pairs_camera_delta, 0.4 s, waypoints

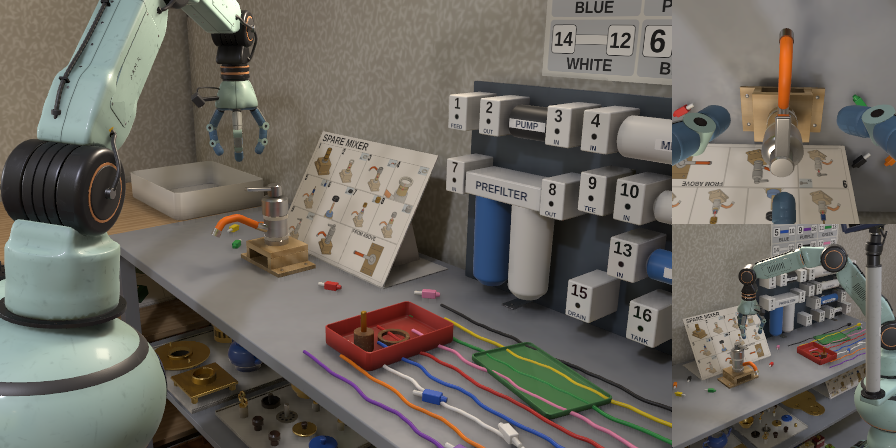R -208 -157 1476, 1 96 29, -13 -29 95, 79, tips 0 -48 146, 41 24 146, -41 24 146. Base. Camera 547, -1 -96 -29

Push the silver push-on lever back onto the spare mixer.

position x=-35 y=-5 z=-31 rotation rx=-0.3 ry=-0.1 rz=+0.2 grip=+1 thumb thumb_x=+0 thumb_y=+0 thumb_z=+0 index index_x=+0 index_y=+0 index_z=+0 middle middle_x=-1 middle_y=+1 middle_z=+0
